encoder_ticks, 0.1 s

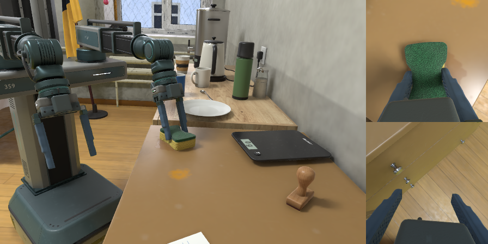R joints 7 42 72 0 -63 0, 666 -247 27, 45 -6 -89, -13 -99 0, 80. L joints -12 85 117 1 -65 -1, 738 19 25, 42 -10 -90, -23 -97 0, 45. Torso joints 551. Camera 1181 -469 320, -61 70 -37, 75 66 4
2129,42,72,2047,1328,2050,80,1910,85,117,2055,1314,2032,45,551

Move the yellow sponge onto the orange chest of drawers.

2128,42,72,2047,1328,2050,80,1932,89,121,2062,1311,2008,43,551
